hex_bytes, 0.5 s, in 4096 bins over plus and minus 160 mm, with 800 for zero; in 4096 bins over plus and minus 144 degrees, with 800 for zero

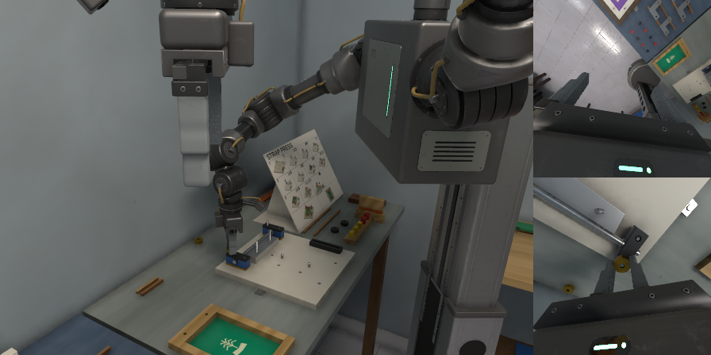R -92 630 1078, 0 100 0, 26 0 -96, 26. L -55 117 378, 0 100 0, -2 0 100, 110. Base. Camera 703, 1 36 93, 100 -2 0

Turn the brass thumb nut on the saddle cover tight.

8078008018008009589F3800800800800800800000800800800
